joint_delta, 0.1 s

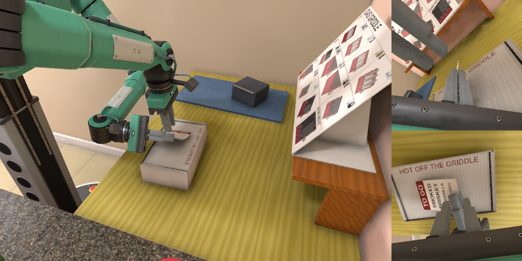R joints 98 21 -117 106 85 -62 83, 538 -39 171, 10 5 -99, 4 -100 -4, 20. L joints 34 9 -88 97 -50 -98 35, 534 -35 119, 98 20 -10, 2 -55 -84, 0. Torso joints 812. Base. Camera 771 -601 617, -21 76 -61, 96 27 0

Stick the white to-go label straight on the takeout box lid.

R475423505449496483532500 L483500513492499528566499 B500500500
